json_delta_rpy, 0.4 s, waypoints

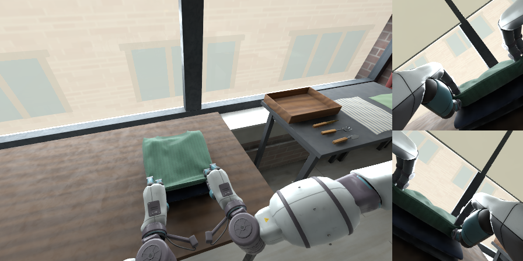R 604 -95 876, 69 13 -71, 69 14 71, 0, tips 25 50 152, 29 73 155, 6 68 153. L 568 99 877, 70 14 -70, -69 -14 -71, 0, tips 19 -52 150, 29 -72 154, 6 -73 154. Base. Head -5 40. Camera 189 -7 1474, 76 -7 -64, -9 -100 0

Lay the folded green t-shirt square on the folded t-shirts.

{"right": {"position": {"x": -5.3, "y": -0.3, "z": -4.2}, "rotation": {"roll": 0.4, "pitch": 0.0, "yaw": 0.6}, "thumb": {"thumb_x": 0.1, "thumb_y": 21.2, "thumb_z": -9.4}, "index": {"index_x": 0.3, "index_y": -19.8, "index_z": -7.9}, "middle": {"middle_x": 0.0, "middle_y": -5.1, "middle_z": -2.2}}, "left": {"position": {"x": -8.0, "y": 0.0, "z": -4.4}, "rotation": {"roll": 0.0, "pitch": 0.0, "yaw": 0.8}, "thumb": {"thumb_x": 5.3, "thumb_y": -18.1, "thumb_z": -7.1}, "index": {"index_x": -0.2, "index_y": 16.7, "index_z": -6.7}, "middle": {"middle_x": 0.4, "middle_y": 8.8, "middle_z": -4.0}}, "base": {"forward": 0.1, "left": -0.1, "turn_left": 0.0}}
